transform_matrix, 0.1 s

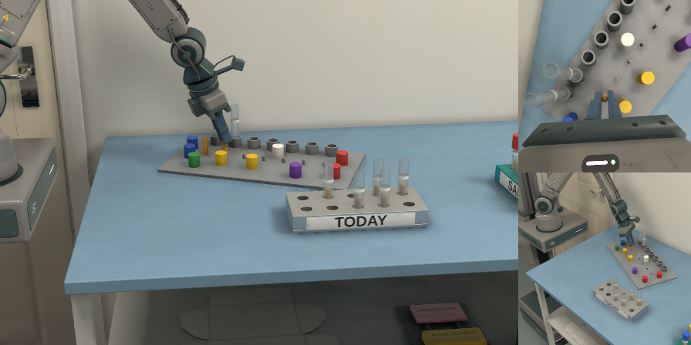R 544 216 908, 31 12 -94, 32 -95 -1, 11. Base. Camera 501 -1449 1492, 7 92 -38, 100 -8 -1
matrix: 0.893 0.321 0.314 0.544 0.298 -0.947 0.120 0.216 0.336 -0.014 -0.942 0.908; gripper: 0.011
base: 0.000 0.000 0.000

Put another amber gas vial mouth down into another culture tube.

matrix: 0.893 0.322 0.314 0.545 0.299 -0.947 0.120 0.219 0.336 -0.013 -0.942 0.945; gripper: 0.009
